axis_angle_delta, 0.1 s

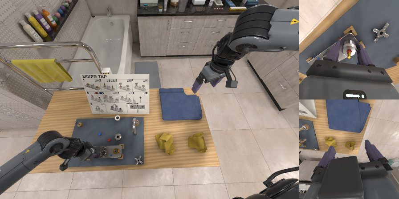R 422 -372 1205, 0 0 -100, 0 -100 0, 94. L 396 286 898, 0 0 -100, 90 43 0, 54. Base. Camera 221 -23 1637, 46 -17 -87, -35 -94 0

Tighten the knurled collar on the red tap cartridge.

right position: 0.0 0.0 0.0
left position: -0.1 0.0 -0.1; rotation: 0.00 0.00 1.00 28.5; gripper: 1.4
base: 0.0 0.0 0.0
